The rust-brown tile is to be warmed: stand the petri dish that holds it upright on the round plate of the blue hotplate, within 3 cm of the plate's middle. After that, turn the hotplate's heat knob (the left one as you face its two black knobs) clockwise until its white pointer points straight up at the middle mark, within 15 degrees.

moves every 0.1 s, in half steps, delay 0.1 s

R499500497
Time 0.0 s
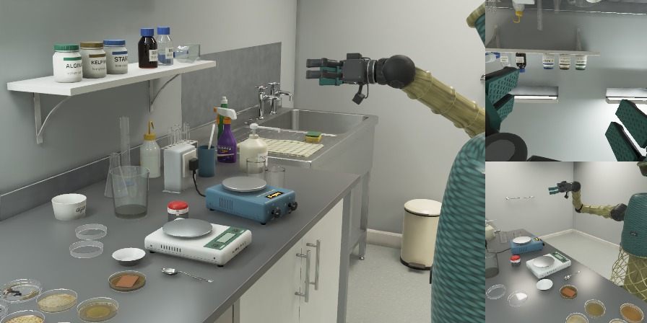C515 R548556685409507541459474413112e700613688

hold
R496498498
R495496497503500499500
R491496496504498500500
R487494494505498498500
R484492492505498498500
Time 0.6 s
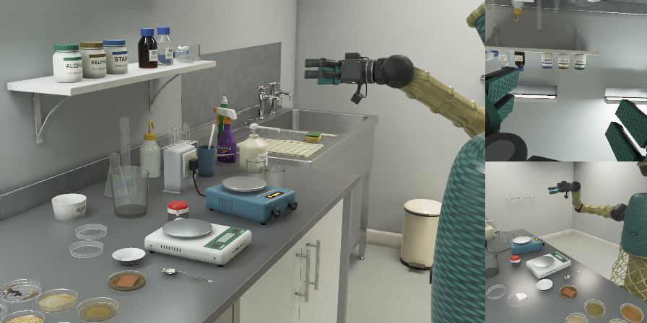C515 R546556684409507540459476412112e700612689

R481492488507496499500
R479492488510496498500
R475490488513496497500
R471488486513496497500
R468488484513496497500
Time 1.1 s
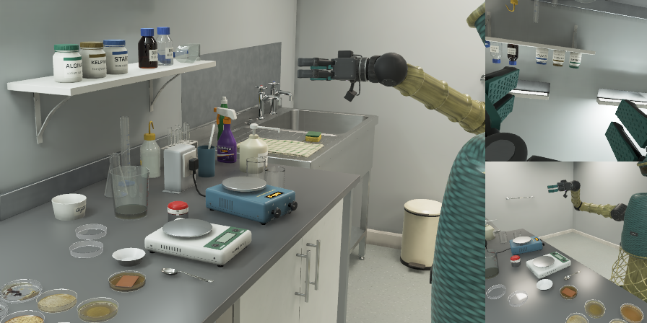C515 R540554682408505538462485409112e697606690

R467488481514494498500
R463488479515492496500
R460488478517492497500
R457488474520494496500
R455490473520492496500
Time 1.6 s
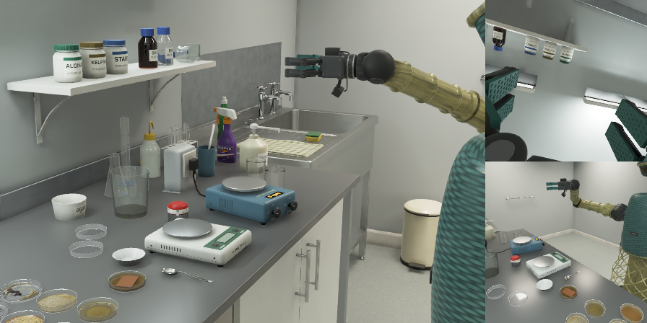C515 R530551677406503533467499406112e691596692

R453490470520492496500
R450490466522490495500e468446502
R448492465525490495500e467442499
R447492463525490495500
R446494460525488495500
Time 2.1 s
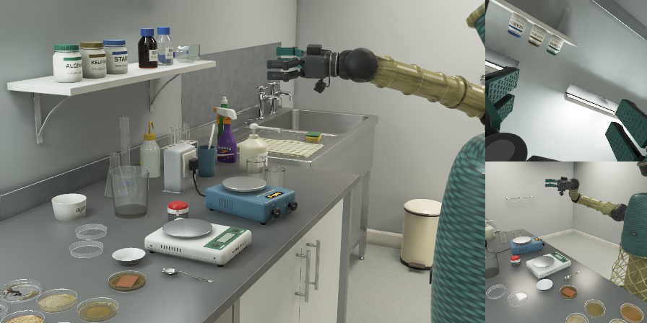C515 R517548669403501525476521405112e682582693

R444498456525488495500
R442500455527488495500e456438494
R441504453530486495500e455438491
R443506449530486493500e454438488
R444510447530486493500e453438486
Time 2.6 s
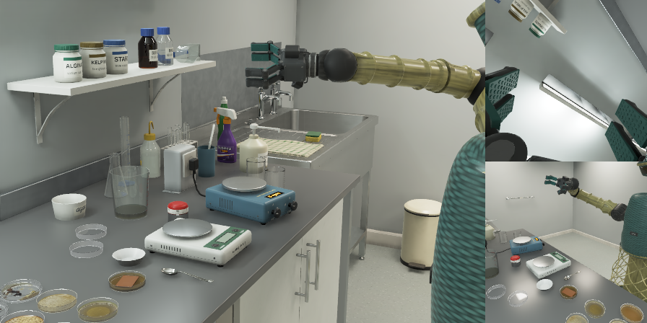C515 R501548657401502514488546412112e671566691

R442512446530486493500e448438483
R441516444532484494500e445440481
R442520442533484492500e445438477
R444524441533484492500e444438474
R447528440533482492500e443440471
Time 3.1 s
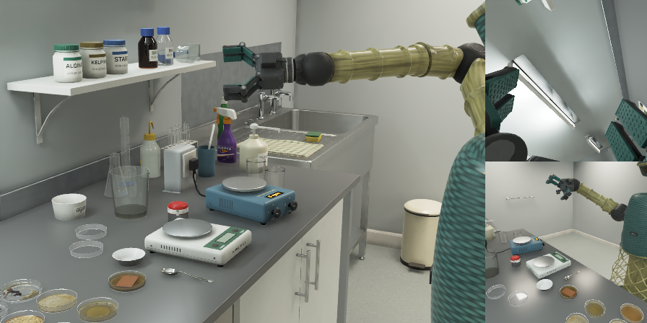C515 R485553642400507501504570429112e656549687

R449532441533482492500e442442469
R449536441536480491500e442442464
R451540442536480491500e439444461
R453542441536480491500
R458546441534480490500
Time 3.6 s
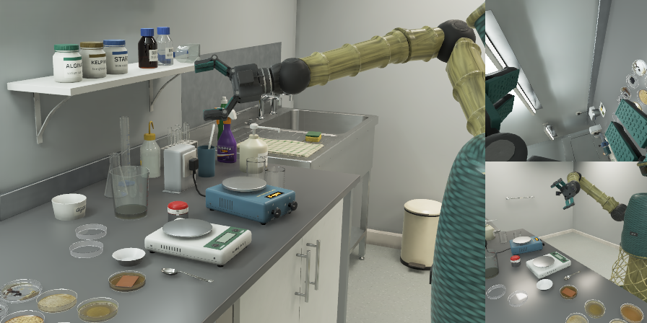C515 R472561628402515488519587455112e640533678

R461548445534480490500
R464550446534480490500
R467552450537480489500
R469554451537478489500
R472556453535478488500
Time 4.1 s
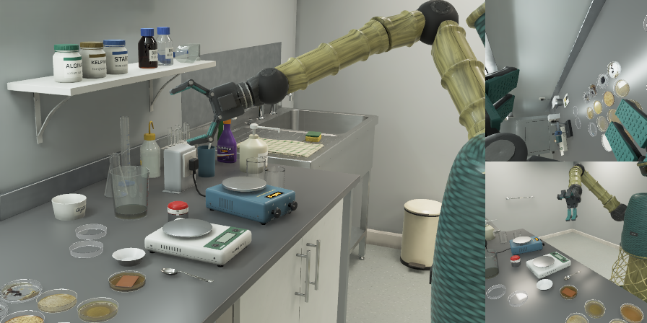C515 R461576612408532476534594494112e623520665

R475558456533478487500
R479560461533478487500
R482560464534480490500
R486558466532480489500
R487558471533478487500
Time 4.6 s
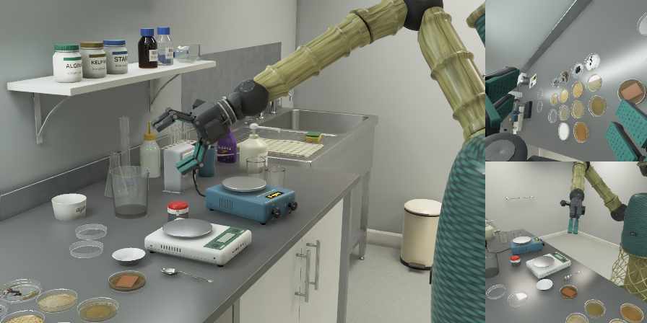C515 R455591602417548471540587528112e607511649

R488556474533478487500
R492556476531480487500
R493554479529480487500
R495552484529480487500
R497550487529482487500
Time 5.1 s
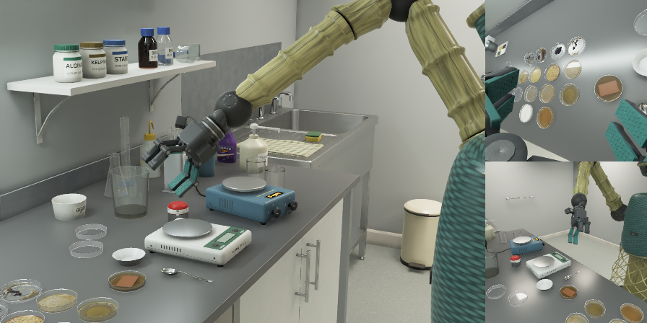C515 R452608594430566472540567562112e593505632

R498546490529482487500
R498542490527482487500e461492443
R501542494526482488500
R502538496525484490500
R502534496523486489500
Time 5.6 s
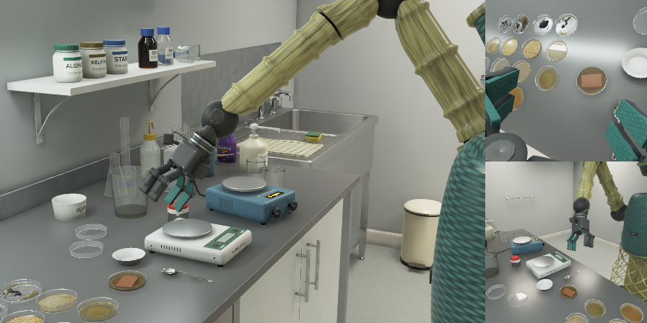C515 R452620592443580480533545583112e582503616

R502530496521486488500
R503530499521486488500
R501528503521486490500
R502522501519488489500
R504520500518490491500
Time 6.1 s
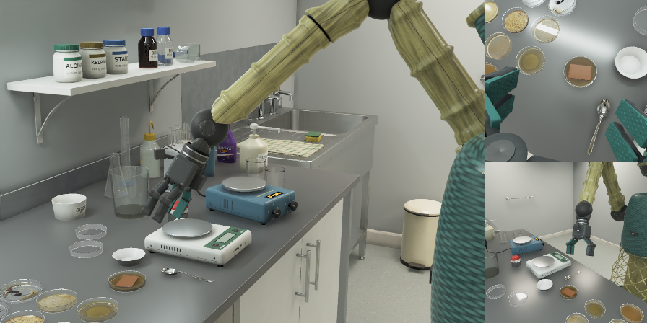C515 R452628592452587489525526593112e574503603

R504518502518490491500
R503516504515490492500
R501514503513492493500
R501512503512492495500
R502510501510494494500e487504467
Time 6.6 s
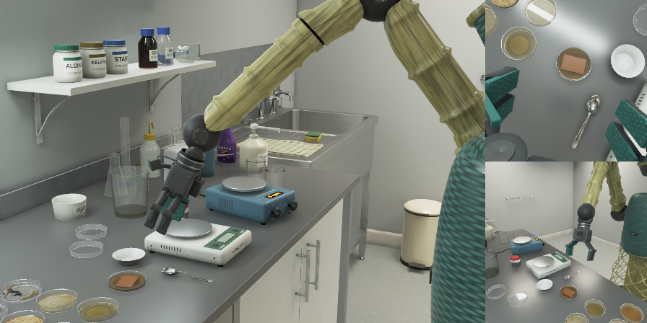C515 R453633593461592498517509598112e569503593

R503508504510494494500
R501506503509496496500
R502504501506496496500
R502504501
R500502500503498499500
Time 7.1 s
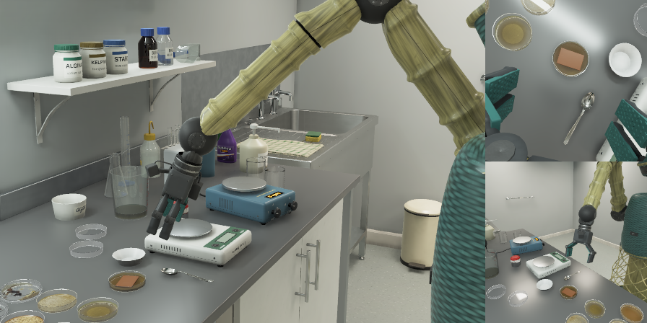C515 R453635593465594503512501599112e567504586

hold
R500500500
hold
hold
hold
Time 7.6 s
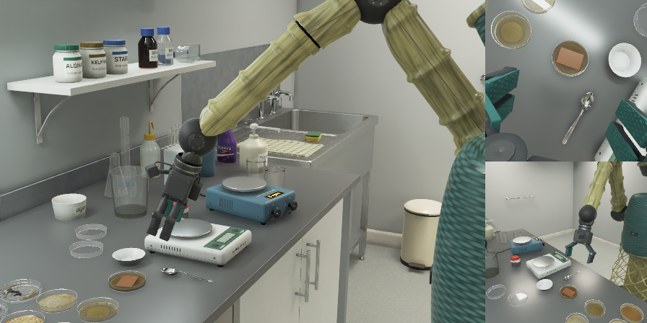C515 R453635593465594504512500599112e566504585

R491510500500500500491
R479522501
R462542504
R448558505
R438568507
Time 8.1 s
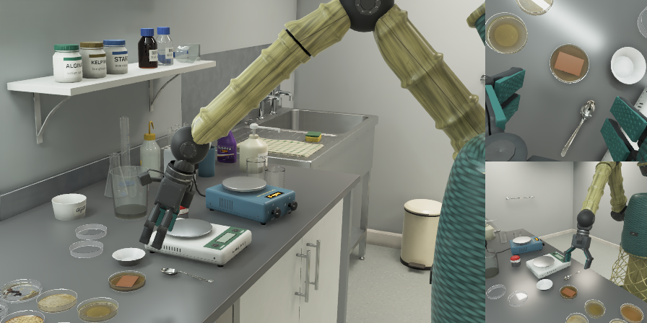C515 R447642594465594504512500599103e561509586

R437570506
R441568506
R448564505
R461556503
R472546502
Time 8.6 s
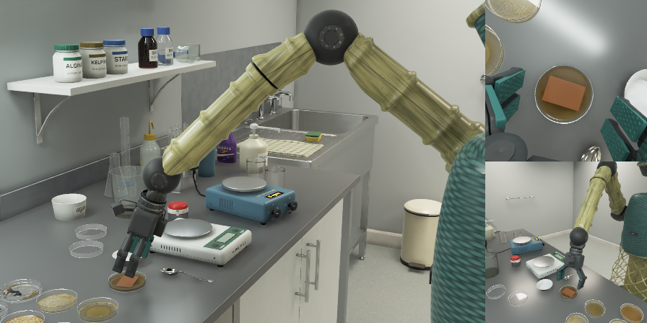C515 R432660596466594504512500599103e545526588

R484534501
R491524500
R496514500
R497506501
hold
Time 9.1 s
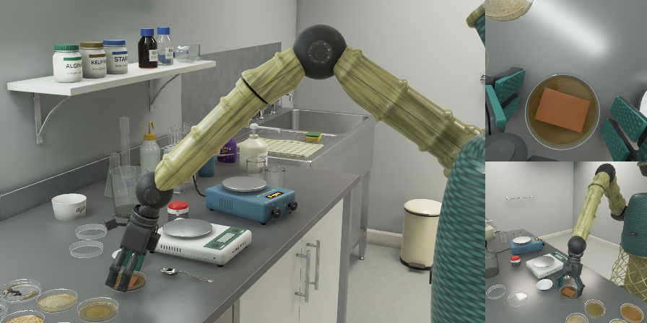C515 R428668596465594504512500599103e539534588

R500500500
R500500500500500500481
hold
hold
hold
hold
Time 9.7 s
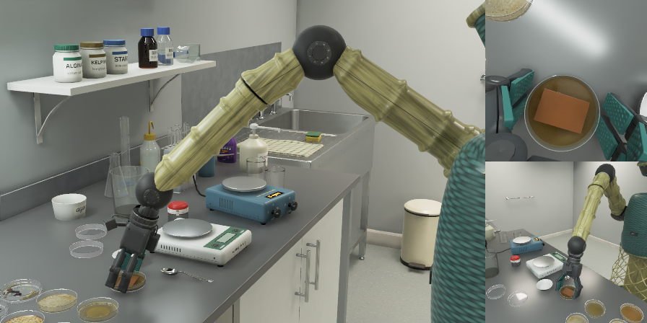C515 R428668596465594504512500599087e539534588

R501498498500500500496
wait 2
R500500500
hold
R500494500
R500484500
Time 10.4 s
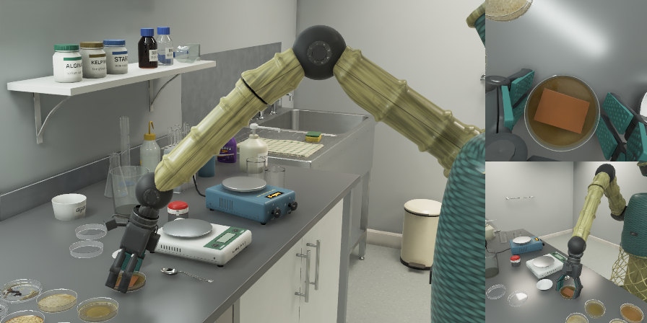C515 R428668596465594504512500599086e539534588

R503470504
R506456510500502500500
R511438519
R515426528500504500500
R523424543500506500500
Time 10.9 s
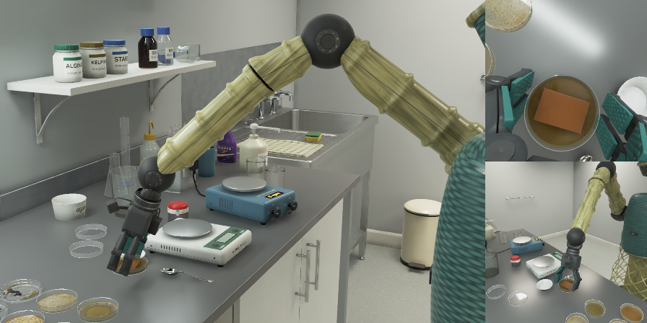C515 R430656599465593505513500599086e543528589

R531426555500508500500
R537436570500510500500
R543452580501512498500
R545466589501514498500
R546478592500516500500
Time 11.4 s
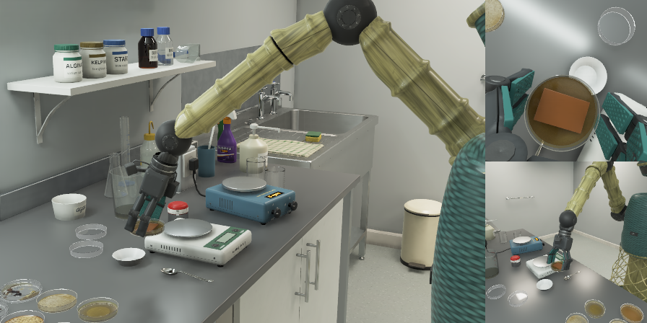C515 R439639617465593508522500598086e555516595

R548490596500516500500
R550494597501516498500
R552498597501516498500
R551500599500516500500
R552500597500516500500
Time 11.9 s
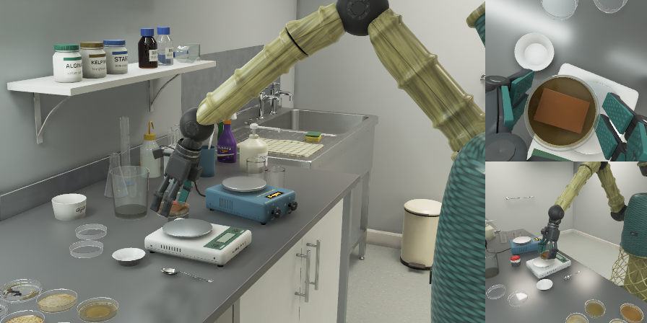C515 R453637644467594513536500593086e564512606

R552500597501516498500
R552498597501516498500
R550498597500516500500
R549498598500516500500
R551498599502514501500
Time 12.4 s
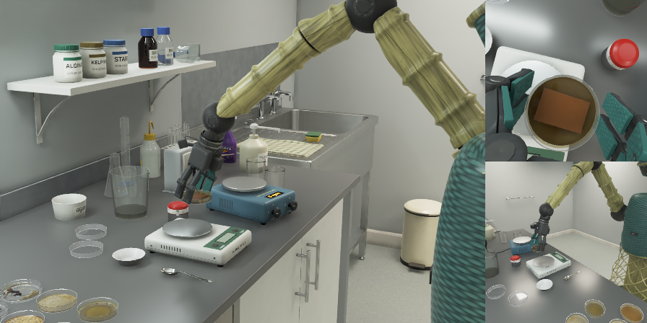C515 R467637671469594517550501587086e571511617

R552500597503514499500
R552500597501516498500
R550498597500516500500
R549498598500516500500
R551498599502516501500e524512546
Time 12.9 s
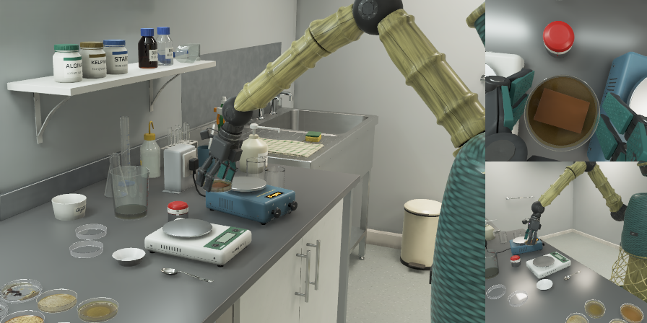C515 R481637698472594521561501579086e578512629

R551500595502514501500
R548502591500514500500
R545504585501514498500
R540508578503512499500
R536510567502510501500
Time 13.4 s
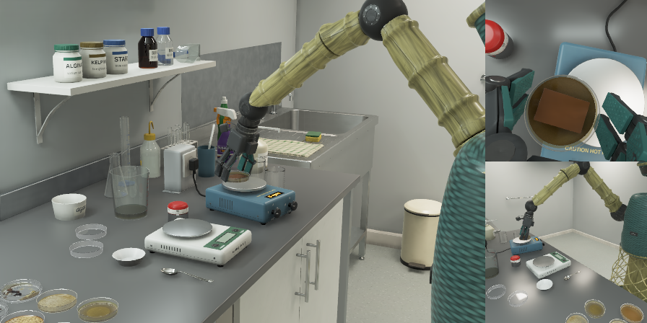C515 R494638723475594525571500570086e584517641

R528508552500508500500
R522508538500506500500
R513506524
R507504513
hold
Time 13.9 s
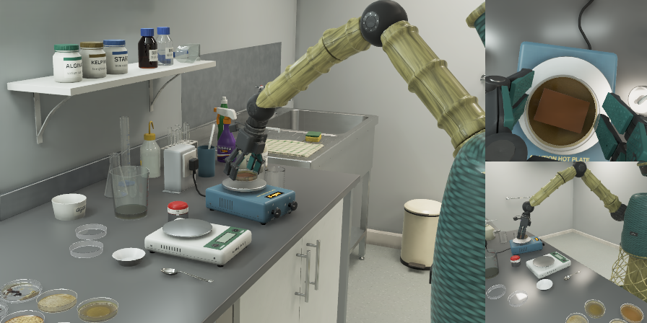C515 R500641735476594526575500566086e586521648

R502500501
hold
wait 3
R499496497
R497496496
hold
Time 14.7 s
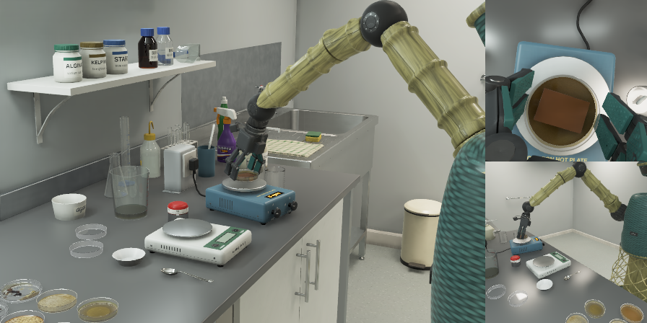C515 R500641735476594526575500566086e586521648

hold
hold
R501502498
R501506498
R501508498
R502508501
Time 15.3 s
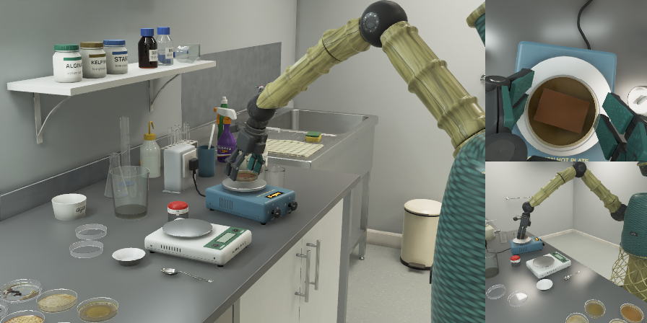C515 R500641735476594526575500566086e586521648

R502508501
R501508498
R501508498
R501506498
R500504500
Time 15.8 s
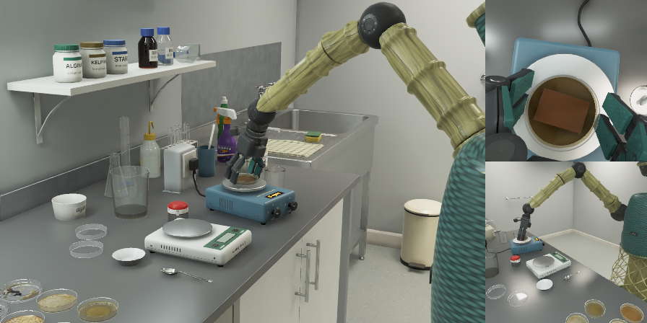C515 R500644735477594526575500566086e585522649

R498504499
R499504497
R501498498
hold
hold
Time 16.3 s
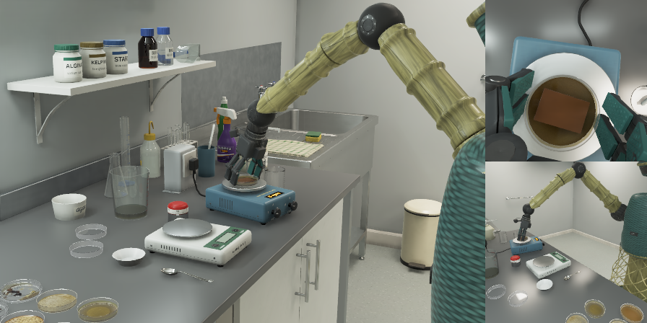C515 R500645735477594527575500566086e585523649

hold
hold
hold
R498498499500500500517
hold
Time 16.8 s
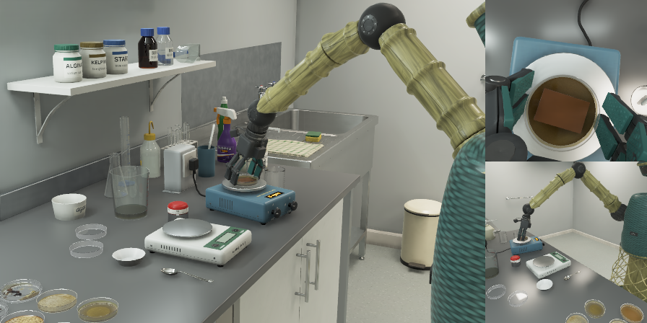C515 R501645735477594526575500566086e585523649

hold
hold
R501500498
hold
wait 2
R503492495
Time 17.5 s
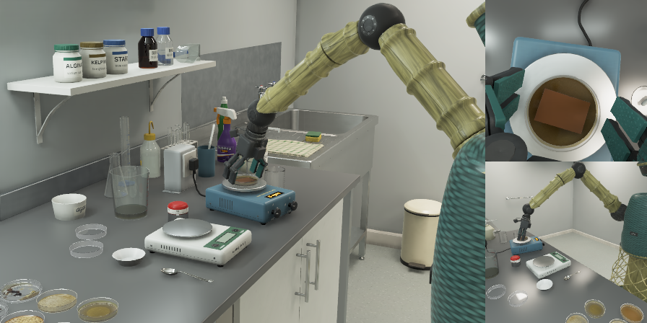C515 R500645735477594526575500566103e585523649

R507484490501500498500
R517476479504500496500
R526472466506500492500
R537474447509498487500
R546478440511496483500
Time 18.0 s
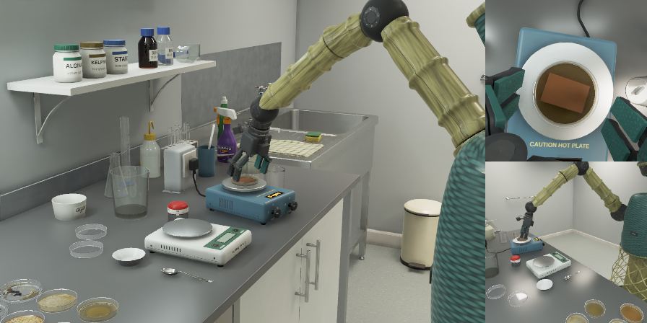C515 R505640730480594529575495566103e585518643

R530488457508496488500e501470458
Re522490509
R502504501499500497500e532502534
Re539506539
R499498497e540506540
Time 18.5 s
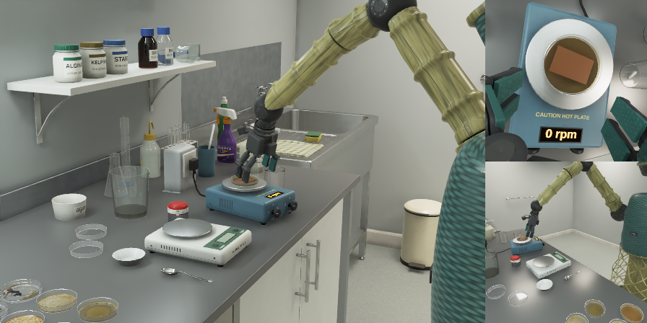C515 R510639723486593533573487567103e587511637

Re540508540
Re540510540
R499502502500500500462e541512543
R517498479505498494500e522492504
R544496444511496483500e490462444
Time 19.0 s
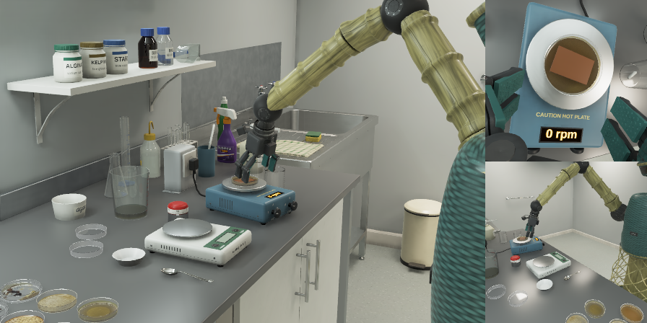C515 R510638723487593534573486567100e598513648

R559494418516494477500e463446399
R561496410519494476500e451448382
R559506413517496475500
R553518426515496474500
R544532435514496476500
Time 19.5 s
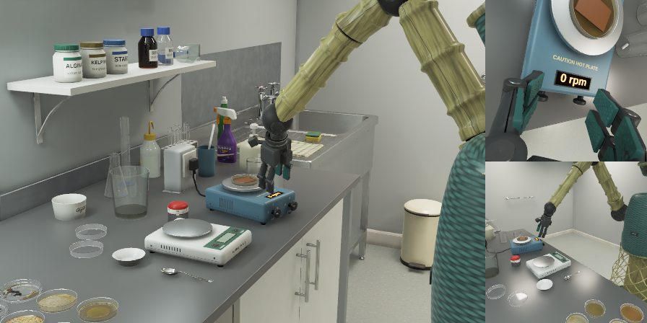C515 R524638704502589546565464567065e590502624

R532542436514496476500
R520546441512496479500
R513546455511498483500e428532438
R510538471508498488500e453526465
R506526483504498491500
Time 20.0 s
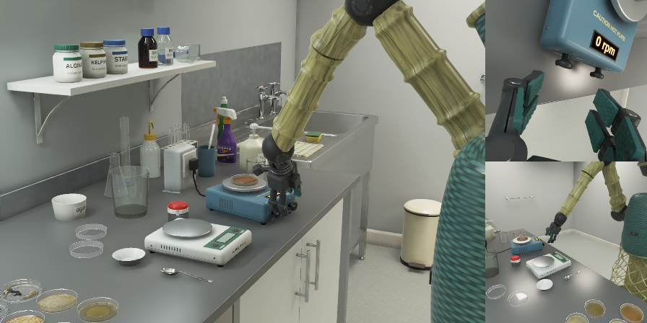C515 R532650687517580557553443564065e568506598

R504512488503500495500
hold
hold
hold
hold
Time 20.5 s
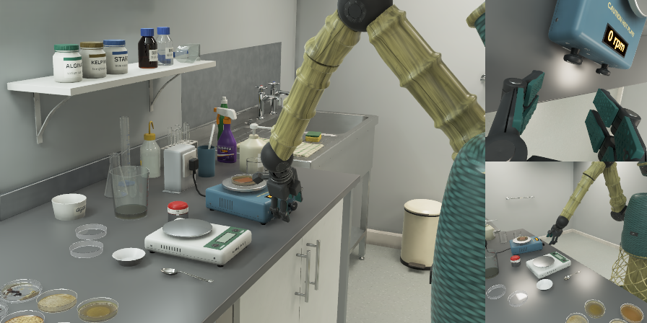C515 R533653686519579559551441563065e563509595

R498500499500500500476
R496504504
R494510513
R493522523499502497500
R489530530498504495500
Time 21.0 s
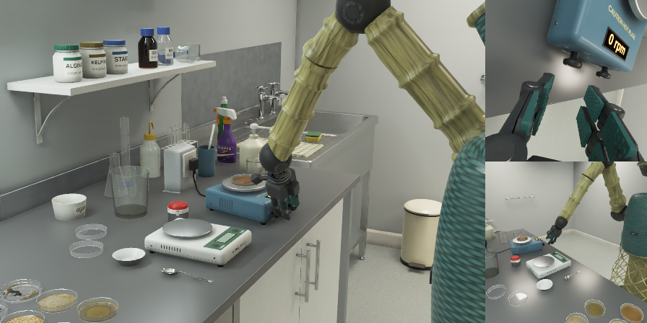C515 R532654687519579559551441563042e562510596

R487532536498502495500
R488528534500502496500
R490520524
R492512516
R497506510
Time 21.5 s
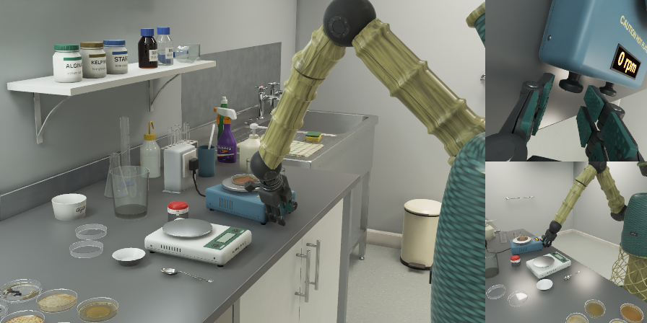C515 R529662696524578558550439562042e557518606

R500504504
hold
hold
R498498499500500500482
hold
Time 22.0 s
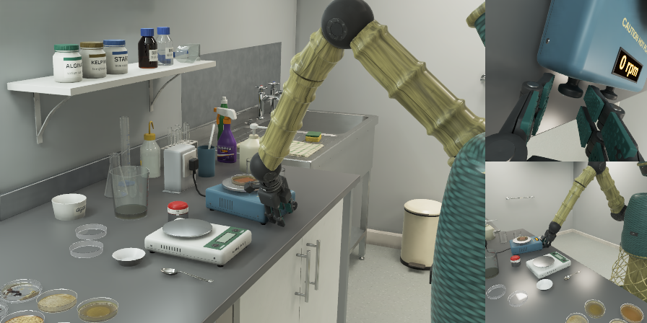C515 R528662697524578558550439562041e556519606

hold
R499500497
hold
R499500497500500500492
hold
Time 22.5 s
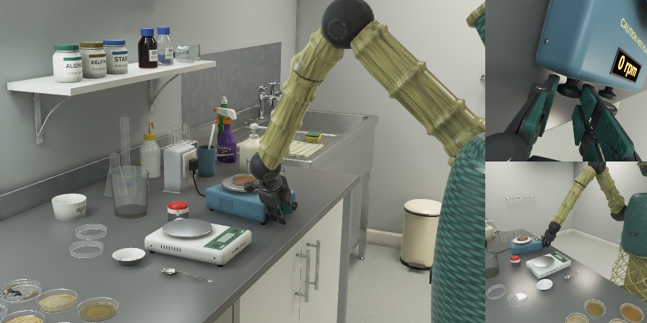C515 R528662697524578558550439562029e556519607

hold
R499500497496500503500
R499500497493500505500
R499500497487500509500
R501500498482500513500
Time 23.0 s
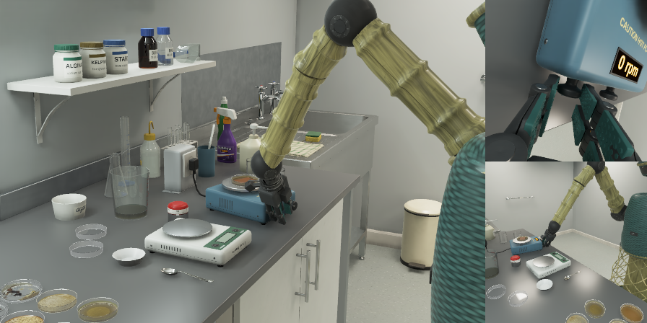C515 R528662697522580555551442564029e558518609

R501500498478500518500e586470587
R501500498473500522500
R500500500472500524500
R500502500473500522500
R500502500473502522500
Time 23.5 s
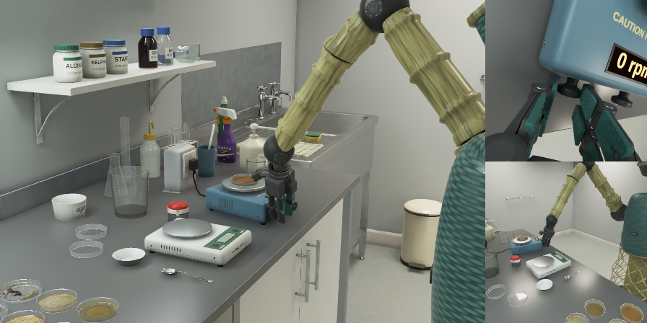C515 R529662698506593535559468574029e582511632

R500502500471502522500
R500502500471500522500
R500502500472502524500
R498502499473502522500
R498502499473502522500
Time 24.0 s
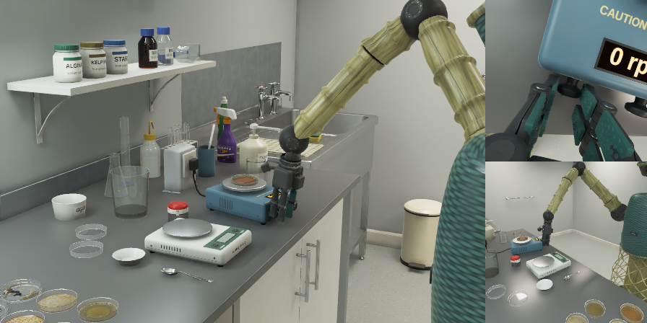C515 R530662698486598510562501578029e613517659

R498502499473502522500
R500502500473502522500e611584578
R500502500471502522500
R500502500471502522500
R498502499473502522500
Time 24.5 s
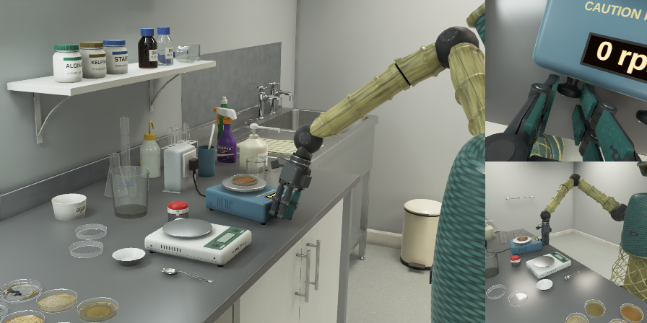C515 R530662699466593484558534574029e644538681

R498502499474502521500
R498502499476502517500
R498502499479502514500
R498500499486502511500
R498500499493502505500
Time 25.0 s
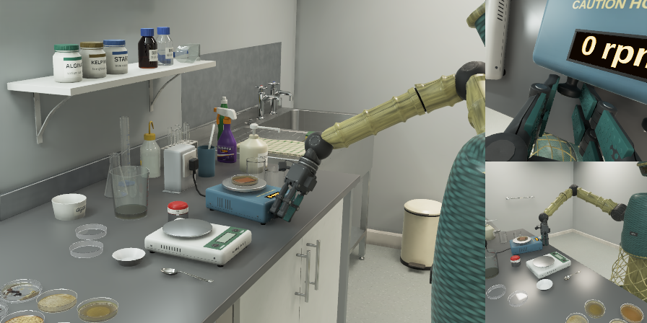C515 R531662699451580465550559564029e663562691

R498500499497502501500
hold
R498500499500502500500
hold
R501500498500500500500
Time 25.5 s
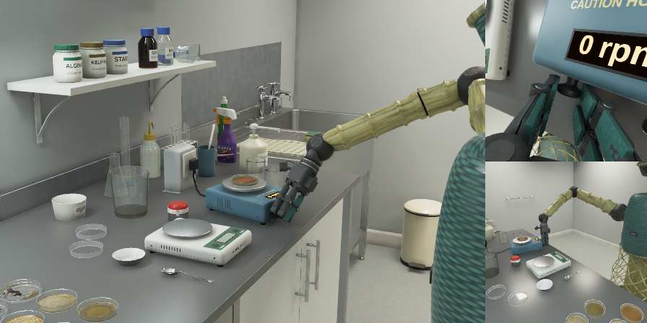C515 R531662699449578463549561562029e665566692

hold
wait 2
R499500497500500500514
hold
hold
R500498500
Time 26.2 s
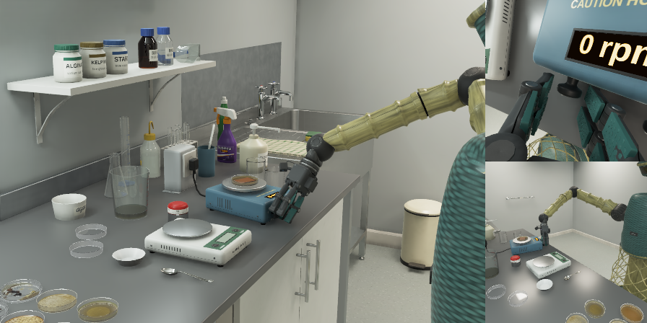C515 R531663699449578463549561562043e665566692

hold
R503496499
R506494496500502500500
R513486496501502498500
R519476494504502497500
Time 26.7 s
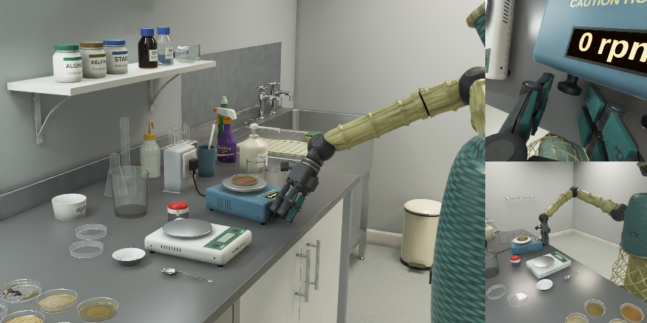C515 R532662699449578464550561562043e666566692

R521464484509500496500
R521456475514500494540
R520452470521502490540
R515450465527504487540
R512450466529504486540e466372434
